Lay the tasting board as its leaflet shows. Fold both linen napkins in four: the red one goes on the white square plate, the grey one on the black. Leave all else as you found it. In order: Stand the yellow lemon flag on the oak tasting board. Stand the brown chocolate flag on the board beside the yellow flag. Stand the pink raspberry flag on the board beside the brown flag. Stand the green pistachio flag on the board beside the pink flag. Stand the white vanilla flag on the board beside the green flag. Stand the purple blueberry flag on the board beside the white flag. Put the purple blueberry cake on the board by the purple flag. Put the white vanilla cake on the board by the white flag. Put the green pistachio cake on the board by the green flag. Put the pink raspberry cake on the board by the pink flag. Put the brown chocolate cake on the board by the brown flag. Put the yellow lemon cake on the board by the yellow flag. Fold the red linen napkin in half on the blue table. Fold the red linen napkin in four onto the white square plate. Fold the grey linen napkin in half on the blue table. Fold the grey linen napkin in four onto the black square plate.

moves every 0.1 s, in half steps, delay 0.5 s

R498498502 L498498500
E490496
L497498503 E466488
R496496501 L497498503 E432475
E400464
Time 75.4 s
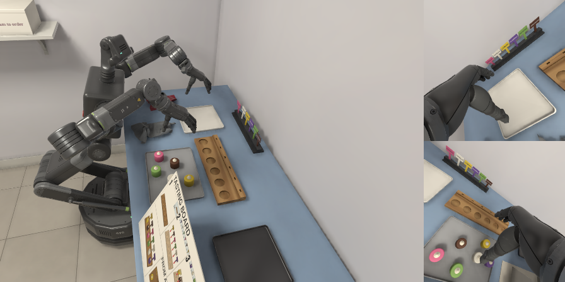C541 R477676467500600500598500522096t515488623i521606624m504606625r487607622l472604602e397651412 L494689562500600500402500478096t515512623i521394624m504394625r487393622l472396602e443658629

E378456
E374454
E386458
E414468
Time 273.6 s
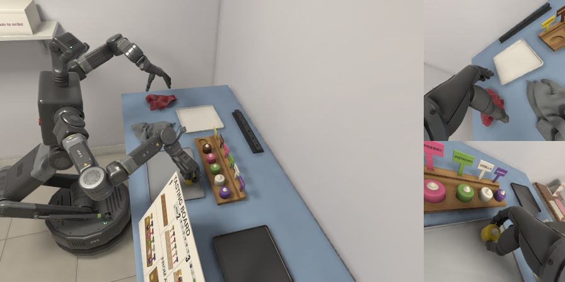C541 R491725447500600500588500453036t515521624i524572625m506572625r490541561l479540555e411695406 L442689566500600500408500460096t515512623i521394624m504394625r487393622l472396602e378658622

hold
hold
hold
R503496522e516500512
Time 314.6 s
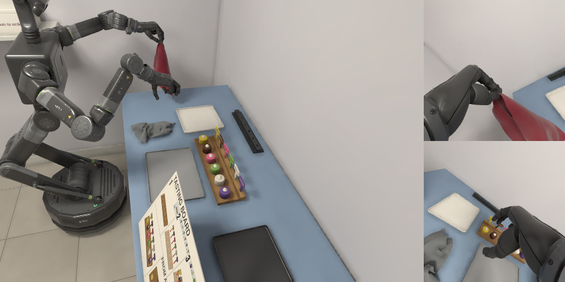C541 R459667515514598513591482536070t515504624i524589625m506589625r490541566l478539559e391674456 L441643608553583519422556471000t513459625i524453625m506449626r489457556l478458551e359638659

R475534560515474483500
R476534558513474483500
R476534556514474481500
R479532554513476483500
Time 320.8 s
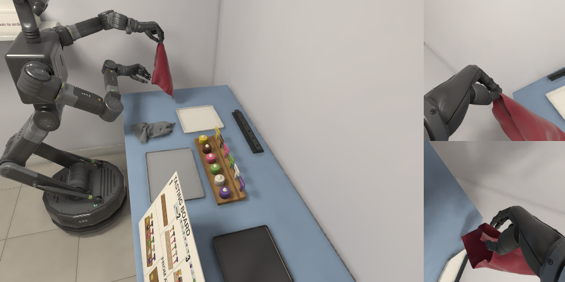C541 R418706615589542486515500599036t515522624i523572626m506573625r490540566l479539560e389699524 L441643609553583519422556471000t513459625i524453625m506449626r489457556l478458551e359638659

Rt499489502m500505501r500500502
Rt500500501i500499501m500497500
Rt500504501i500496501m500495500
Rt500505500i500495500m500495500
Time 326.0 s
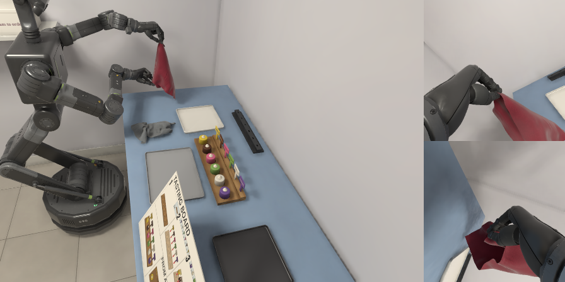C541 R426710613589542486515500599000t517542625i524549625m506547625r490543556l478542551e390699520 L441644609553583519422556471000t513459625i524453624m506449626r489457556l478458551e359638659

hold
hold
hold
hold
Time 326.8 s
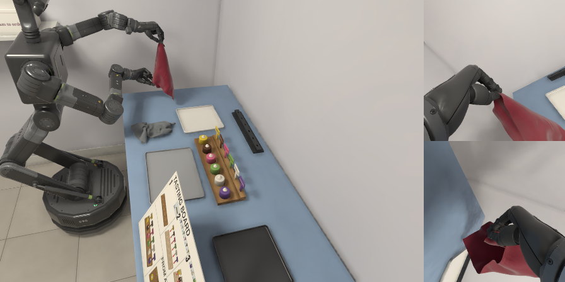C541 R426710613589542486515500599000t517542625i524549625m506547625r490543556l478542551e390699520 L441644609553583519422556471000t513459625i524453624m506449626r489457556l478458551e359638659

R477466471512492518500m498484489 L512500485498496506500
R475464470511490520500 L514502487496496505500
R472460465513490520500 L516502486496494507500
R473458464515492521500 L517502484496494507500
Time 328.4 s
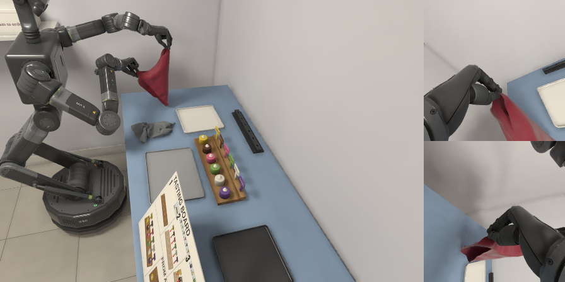C541 R408685591557578524499472596000t517542625i524549625m506547625r490543556l478542551e395697494 L452647599536592518420540456000t513459625i524453625m506449626r489457556l478458551e370636641

R491456458514490525500 L510510486496494505500
R492458461515490523500 L508512486496494505500
R494458463513490520500 L508510488496496505500
R494462463513490520500 L508510488497496503500
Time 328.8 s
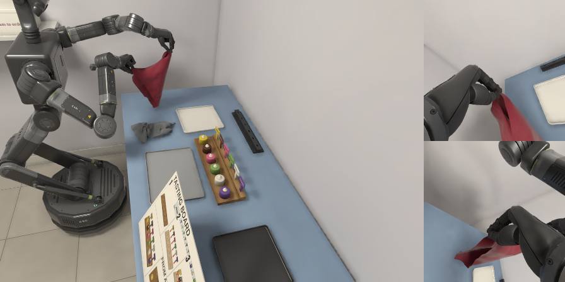C541 R404676582540584537497460592000t517542625i524549625m506547625r490543556l478542551e394695484 L455650595530594517419535452000t514459625i524453625m506449626r489457556l478458551e373636635

R492466467511492520500 L507508489497496503500
R494468469510492517500 L505508489499496504500
R495472474508492515500 L505506491499498504500e503488480
R496476478509494513500 L502504492497498503500e500486485
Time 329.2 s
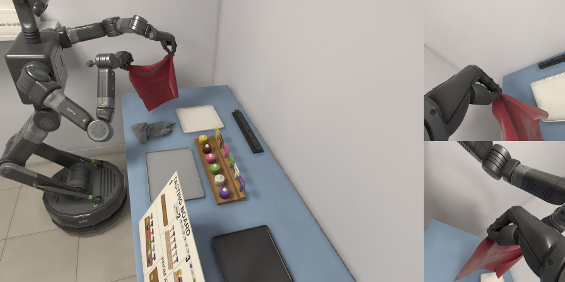C541 R402667573522584549498450587000t517543624i524549625m506547625r490543556l478542551e393693476 L458652592526595516420530448000t514459625i524453625m506449626r489457556l478458551e375637629

R495486488 L501500498
hold
R495498503499498502500
R497498503
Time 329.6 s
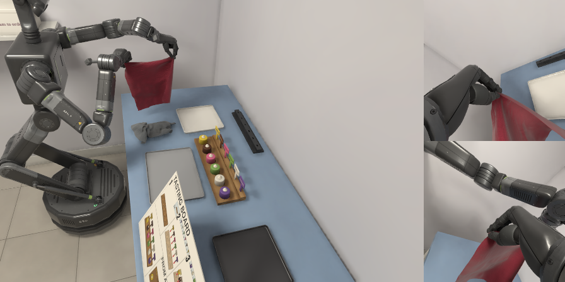C541 R401659566507582557500443582000t517543624i524549625m506547625r490543556l478542551e391693471 L460655589522596515420527446000t514459625i524453625m506449626r489457556l478458551e376637624

hold
hold
hold
hold
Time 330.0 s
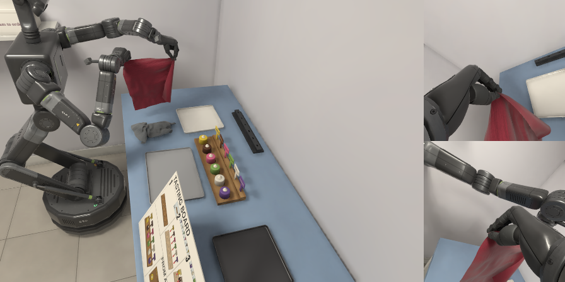C541 R400656563501580560501440580000t517543624i524549625m506547625r490543556l478542551e390693469 L460656588520597514420525445000t514459625i524453625m506449626r489457556l478458551e376635622

hold
hold
hold
hold
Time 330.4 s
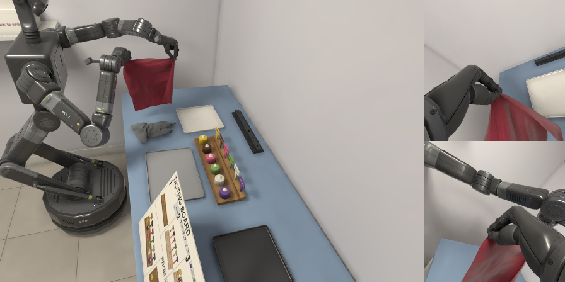C541 R400656563500580560501440580000t517543624i524549625m506547625r490543556l478542551e390693469 L460656588520597514420525445000t514459625i524453625m506449626r489457556l478458551e376635622

hold
hold
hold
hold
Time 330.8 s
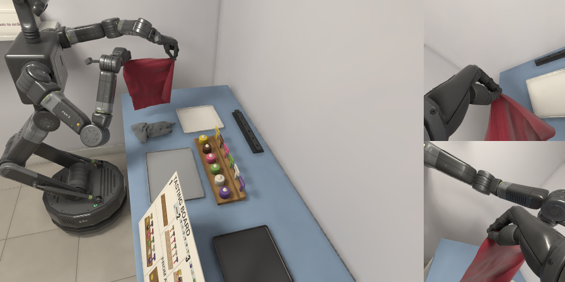C541 R400656563500580560501440580000t517543624i524549625m506547625r490543556l478542551e390693469 L460656588520597514420525445000t514459625i524453625m506449626r489457556l478458551e376635622

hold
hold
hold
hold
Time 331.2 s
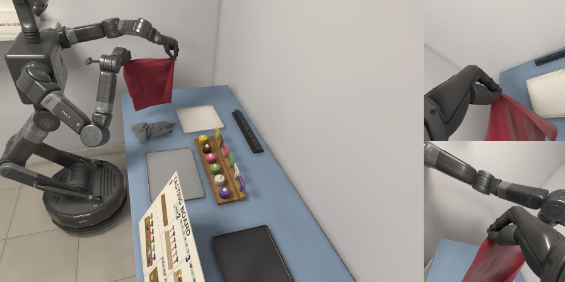C541 R400656563500580560501440580000t517543624i524549625m506547625r490543556l478542551e390693469 L460656588520597514420525445000t514459625i524453625m506449626r489457556l478458551e376635622

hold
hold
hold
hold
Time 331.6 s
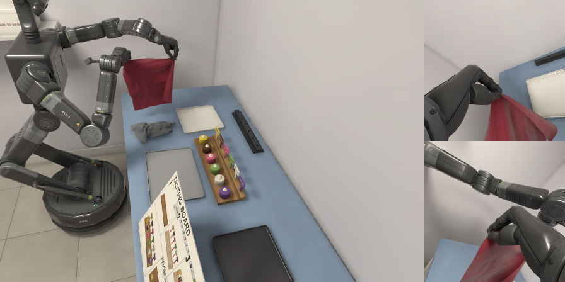C541 R400656563500580560501440580000t517543624i524549625m506547625r490543556l478542551e390693469 L460656588520597514420525445000t514459625i524453625m506449626r489457556l478458551e376635622

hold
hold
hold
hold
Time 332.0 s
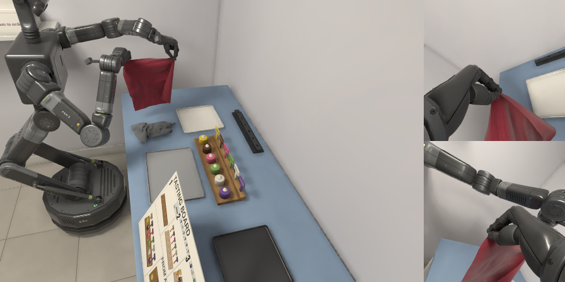C541 R400656563500580560501440580000t517543624i524549625m506547625r490543556l478542551e390693469 L460656588520597514420525445000t514459625i524453625m506449626r489457556l478458551e376635622

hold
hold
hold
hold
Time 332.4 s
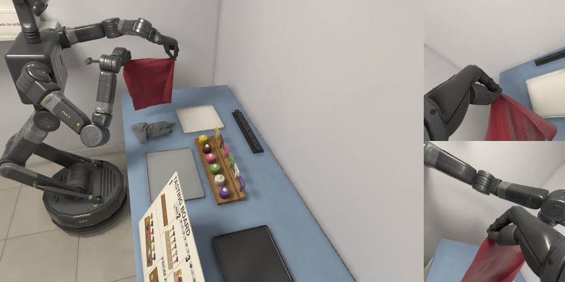C541 R400656563500580560501440580000t517543624i524549625m506547625r490543556l478542551e390693469 L460656588520597514420525445000t514459625i524453625m506449626r489457556l478458551e376635622

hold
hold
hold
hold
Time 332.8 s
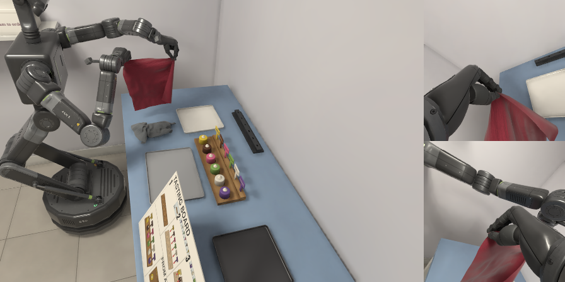C541 R400656563500580560501440580000t517543624i524549625m506547625r490543556l478542551e390693469 L460656588520597514420525445000t514459625i524453625m506449626r489457556l478458551e376635622

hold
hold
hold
R495498503 L498504501500494500500
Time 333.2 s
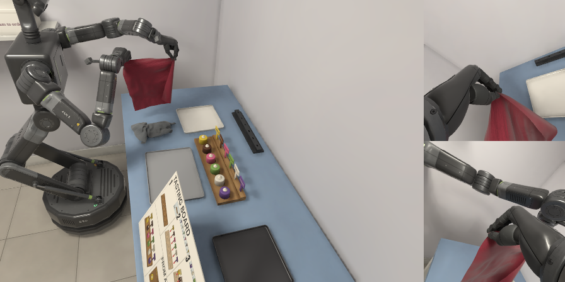C541 R400656563500580560501440580000t517543624i524549625m506547625r490543556l478542551e390693469 L460656588520597514420525445000t514459625i524453625m506449626r489457556l478458551e376635622

R496500505 L499510504498488501500e500492484
R496502507500498500500 L499514504497484503500e499486479
R495502509500496500500 L499514504495482503500e500486477
R493502511500494500500 L499520504495480505500e502488469
R495500509 L499520504495478505500
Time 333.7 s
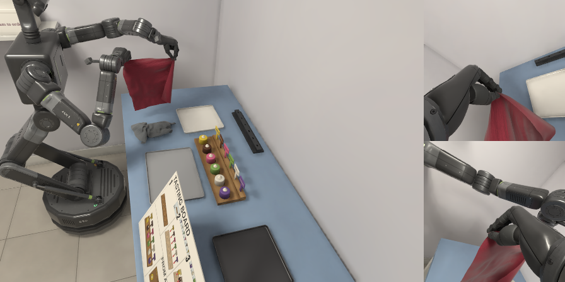C541 R400656563500580560501440580000t517543624i524549625m506547625r490543556l478542551e390693469 L460656588520597514421525445000t514459625i524453625m506449626r489457556l478458551e376635622

R495504509500496500500 L498520506495476505500
R495506511500494500500 L497526503495476505500
R495504511 L499522504495476505500
R495502511500496500500 L499522504495476505500
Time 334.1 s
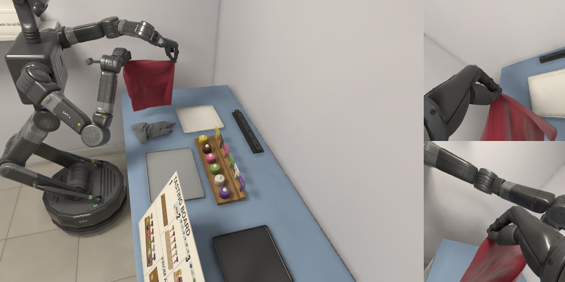C541 R400657564499580560500440580000t517543624i524549625m506547625r490543556l478542551e390694470 L460660588517598513427521435000t514459625i524453625m506449626r489457556l478458551e376634619

R494500509500496500500 L499520504495478503500
R494500509500496500500 L497518503495480503500
R496502507500496500500 L497516503497482503500
R496502507 L497512503497486503500
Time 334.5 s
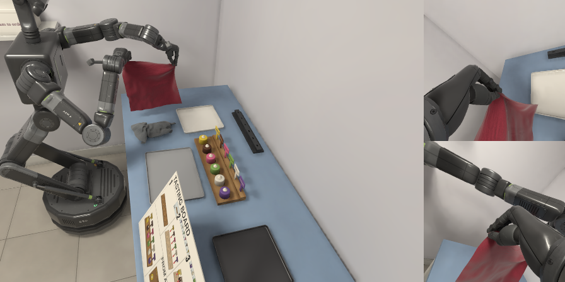C541 R399658566497580560497440580000t517543624i524549625m506547625r490543556l478542551e390695472 L461665589511599512439516423000t514458625i524453625m506449626r489457556l478458551e377634612

R496500505500498500500 L497506503498492501500
R495498503 L497500503500496500500
hold
L498498501
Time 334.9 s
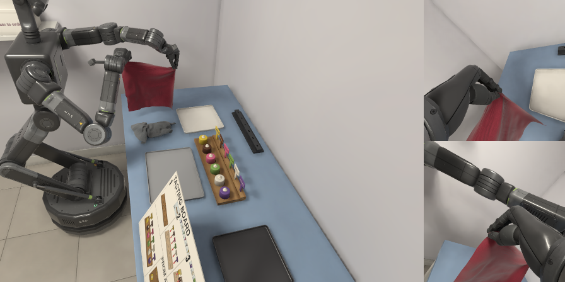C541 R399659568495580560495440579000t517543624i524549625m506547625r490543556l478542551e390695474 L461669589506599509451511414000t514458625i525453625m506449626r489457556l478458551e377636604

hold
hold
hold
hold
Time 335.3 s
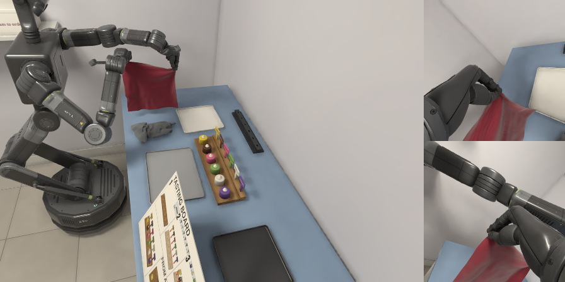C541 R399659568494580560494440579000t517543624i524549625m506547625r490543556l478542551e391695474 L461671589504600509456510411000t514458625i525453625m506449626r489457556l478458551e377637598

hold
hold
hold
hold
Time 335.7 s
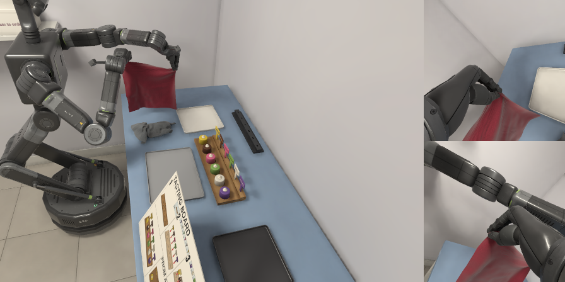C541 R398659568494580560494439579000t517543624i524549625m506547625r490543556l478542551e391695474 L461671589504599509455510411000t514458625i525453625m506449626r489457556l478458551e377637598

hold
hold
hold
hold
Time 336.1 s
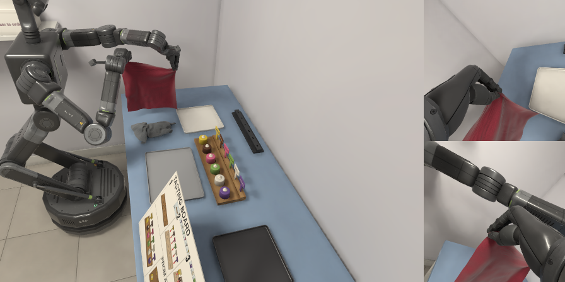C541 R398659568494580560494439579000t517543624i524549625m506547625r490543556l478542551e391695474 L461671589504599509455510411000t514458625i525453625m506449626r489457556l478458551e377637598

hold
hold
hold
hold
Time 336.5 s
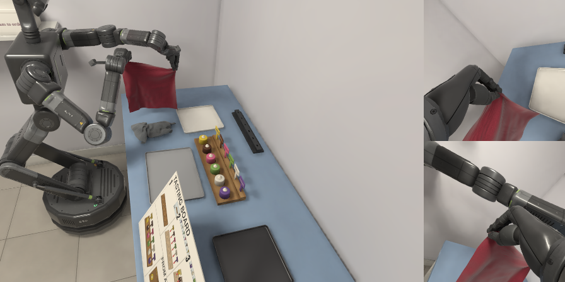C541 R399659568494580560494439579000t517543624i524549625m506547625r490543556l478542551e391695474 L461671589504599509455510411000t514458625i525453625m506449626r489457556l478458551e377637598

R497498503 L495500503
R493504511 L493504511
R489512518 L490512520
R485518525 L489516526
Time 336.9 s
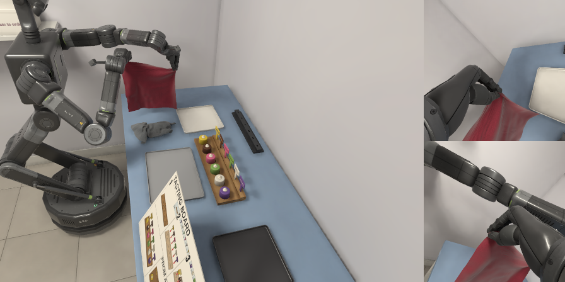C541 R398659568494580560494439579000t517543624i524549625m506547625r490543556l478542551e391695474 L461671589504599509455510411000t514458625i525453625m506449626r489457556l478458551e377637598

R484520529 L486520529
R483524531 L483522531
R483526533 L483524533
R482530535 L482526535
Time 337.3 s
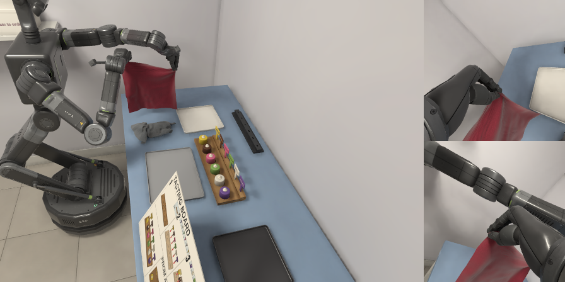C541 R398660569494580560494439579000t517543624i524549625m506547625r490543556l478542551e391696475 L460671590504599509455510411000t514458625i525453625m506449626r489457556l478458551e377638600

R482530536 L484530537e496514551
R483534539 L485534539e495512548
R485536539 L485534539
R485536539 L485534539
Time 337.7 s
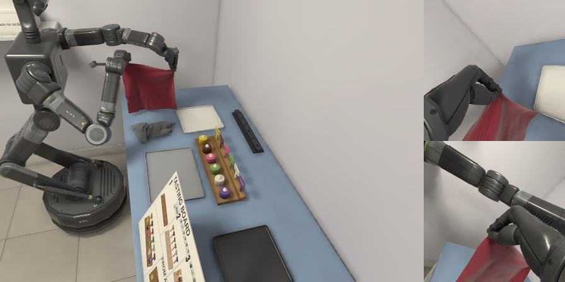C541 R396665575494580560494440579000t517543624i524549625m506547625r490543556l478542551e390698477 L458676596505599509455510411000t514458625i525453625m506449626r489457556l478458551e378640611

R485540539 L487538540
R487540540 L489540541
R489542541 L488540542
R486542542 L486540542
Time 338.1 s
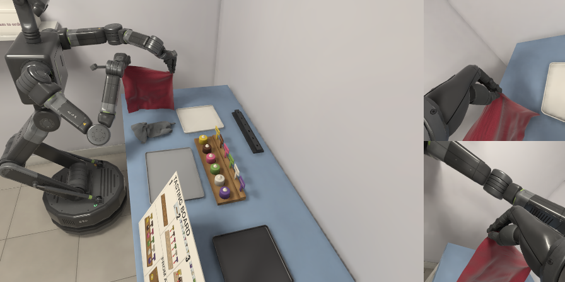C541 R393672583494580560494440579000t517543624i524549625m506547625r490543556l478542551e388703481 L455683603505599509455510411000t514458625i525453625m506449626r489457556l478458551e377643622

R486542542 L486540542
R487540540500498500500 L487538540
R487542540500496500500t503534481 L489538541
R488540538 L488538538
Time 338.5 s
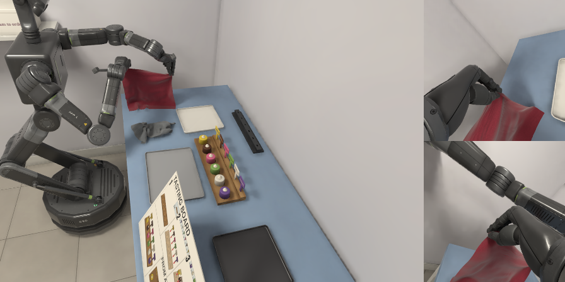C541 R390681591494580560494440579000t517543624i524549625m506547625r490543556l478542551e385708486 L453691611505599509455510411000t514458625i525453625m506449626r489457556l478458551e376648631

R486538538500498500500 L488536536
R486534536501498498500e482518526 L488534536e486512529
R487534534 L488534536
R487534532500498500500 L489530532
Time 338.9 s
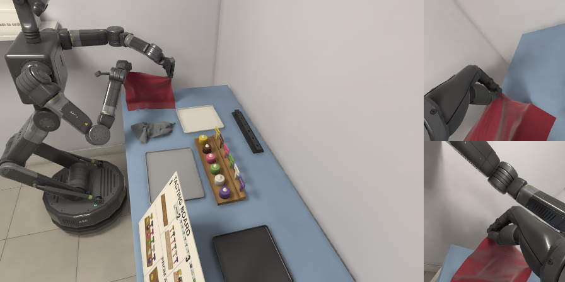C541 R388690600494580560493440579000t517543624i524549625m506547625r490543556l478542551e381712491 L451700620505599509455510411000t514458625i525453625m506449626r489457556l478458551e373653639

R488530530 L490528530
R490528528500498500500e499500510 L491526526
R491524525e510492503 L491524526
R492522521e509494505 L492520521
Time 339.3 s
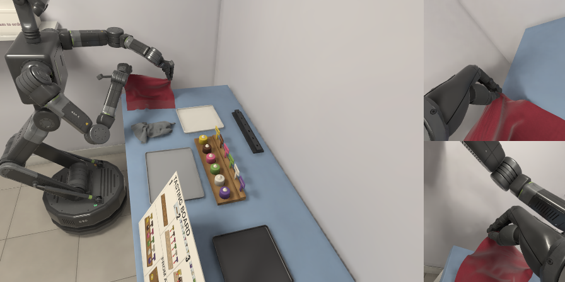C541 R386698607493580560491440579000t517543624i524549625m506547625r490543556l478542551e378715496 L448708628504599509455510411000t514458625i525453625m506449626r489457556l478458551e370657645

R491520516500498500500 L491518518
R493510511 L494508509
L497500503
hold
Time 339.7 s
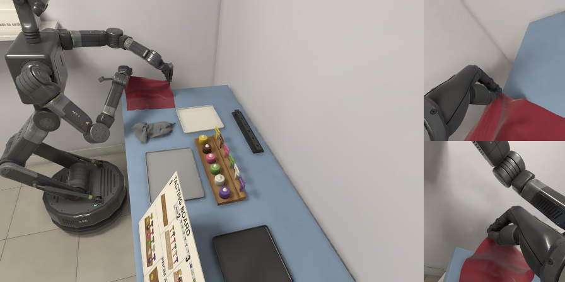C541 R384705614492580560490440579000t517543624i524549625m506547625r490543556l478542551e376717500 L447714634504599509455510411000t514458625i525453625m506449626r489457556l478458551e367660650

hold
hold
hold
L501496496
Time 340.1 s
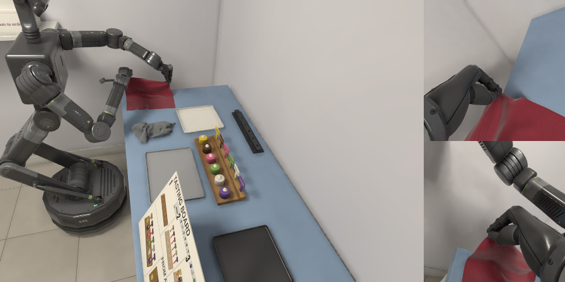C541 R383709617491580559490440579000t517543624i524549625m506547625r490543556l478542551e377717501 L445717637504599509455510411000t514458625i525453625m506449626r489457556l478458551e365662653

hold
hold
hold
hold
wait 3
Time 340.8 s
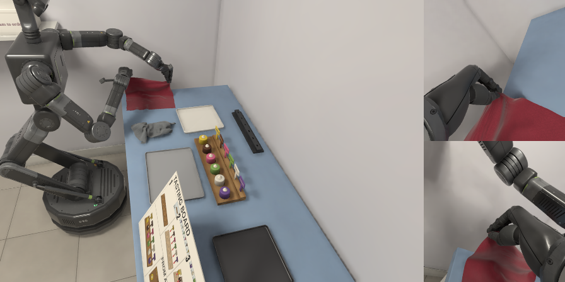C541 R383708617491580560490440579000t517543624i524549625m506547625r490543556l478542551e377717501 L446717637504599509455510411000t514458625i525453625m506449626r489457556l478458551e365662652

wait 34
R501498490 L501498490501500498500
R501496482498500499500 L503496482503500497500
R503496474 L503496474
R504496470498500499500 L504496472504500499500
R505498466496500499500 L507496469505500497500
R505498466496500499500 L507496467505500497500
R506500464496500499500 L508498465505500497500
R506502464496500501500 L506502464e517498467
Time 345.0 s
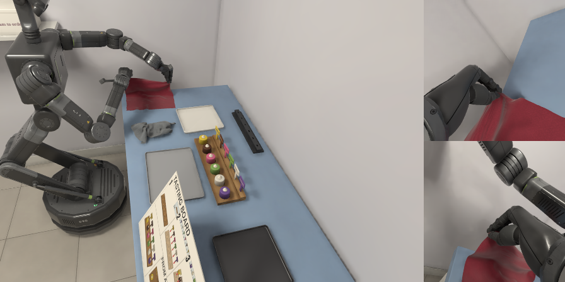C541 R383708616491580559490440580000t517543624i524549625m506547625r490543556l478542551e377717499 L446717636506599510456511411000t514458625i525453625m506449626r489457556l478458551e366662651

R506506462496500501500 L506504462505500497500
R506510462496500499500 L508506463505500497500
R506516462496500499500 L508510463505500497500
R508518465496500499500 L508512465
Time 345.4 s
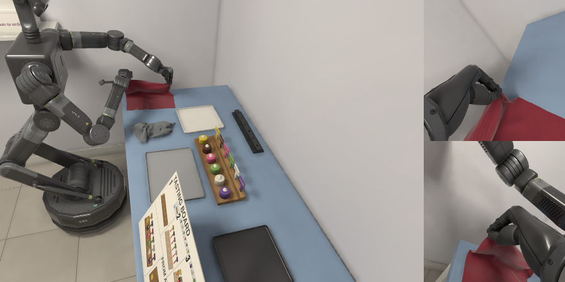C541 R385708609492582557489442581000t517543624i524549625m506547625r490543556l478542551e378716494 L448717630507599513456514412000t514458625i524453625m506449626r489457556l478458551e369662647

R508522465496498501500 L507516467505500497500
R505524466496498499500 L507520469
R504528470496500499500 L506520471505500497500
R504530472496500499500 L505520472
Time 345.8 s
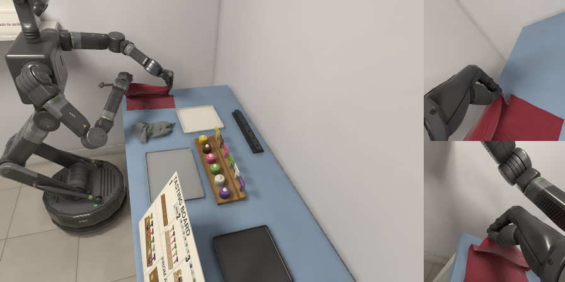C541 R386710601492583555489444582000t517543624i524549625m506547625r490543556l478542551e378715487 L449718622508598516456518412000t514458625i524453625m506449626r489457556l478458551e372663640

R504530476496500501500 L504520476503500497500
R504528478496498499500 L505520481505500497500
R503530482494498498500 L503518482505500497500
R502530484 L502516484505500497500
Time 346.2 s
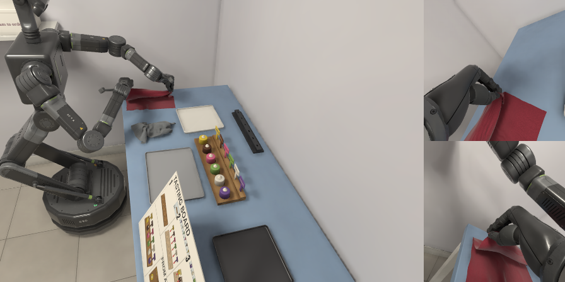C541 R388715594492585553489447584000t517543624i524549625m506547625r490543556l478542551e376714480 L451722615509598519456521413000t514459625i524453625m506449626r489457556l478458551e374665632

R500526485496498499500 L501514488
R499522487 L501510490503500497500
R501520490496500499500 L501506490505500497500
R500518492 L500504492505500497500e499516481
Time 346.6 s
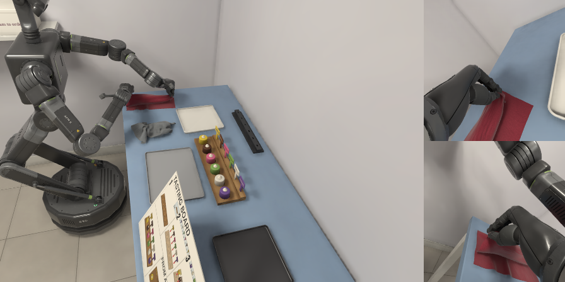C541 R390721589492586551488449585000t517543624i524549625m506547625r490543556l478542551e374714475 L453726610511597522456524413000t514459625i524453625m506449626r489457556l478458551e375669626

R500510494 L501502498
hold
hold
hold
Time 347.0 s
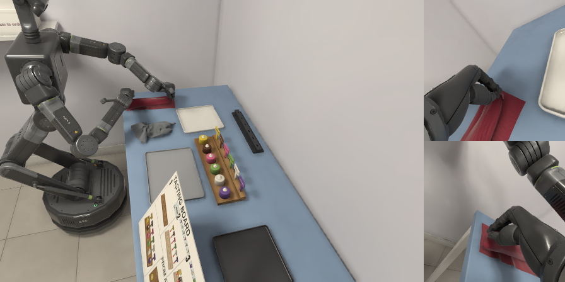C541 R390727585493587548487451586000t517543624i524549625m506547625r490543556l478542551e372714472 L454729607512596524457527414000t514459625i524453625m506449626r489457556l478458551e376671621

hold
R495488511 L495488511498500499500
R494478521 L494478521495500503500
R492472531500498500500 L493470531493500504500
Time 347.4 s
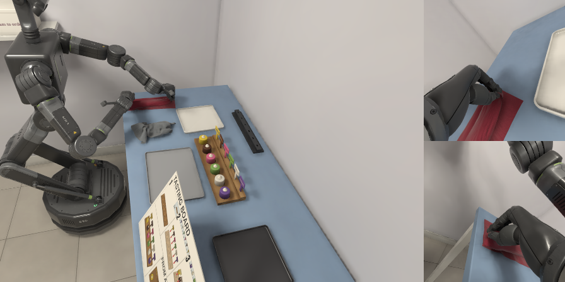C541 R391730584493588547487452587000t517543624i524549625m506547625r490543556l478542551e371714471 L454730606513596526457529415000t514459625i524453625m506449626r489457556l478458551e375673619

R490470537 L492466537491500504500
R489470541 L490468543489500503500
R486472542 L489472547488500505500
R487478548 L488478553490500506500
R486488552 L486486552491500504500
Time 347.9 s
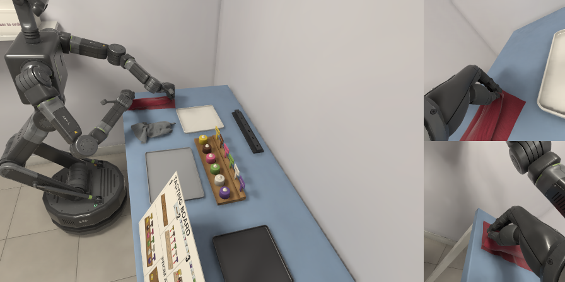C541 R390728586493588547487452587000t517543624i524549625m506547625r490543556l478542551e372714473 L454729608512596525457528414000t514459625i524453625m506449626r489457556l478458551e375672622

R485496554 L487496555493498504500e483492547
R486502552 L487502555493500504500e482492545
R487506548 L488506551493500504500
R487506546 L489506549491500502500
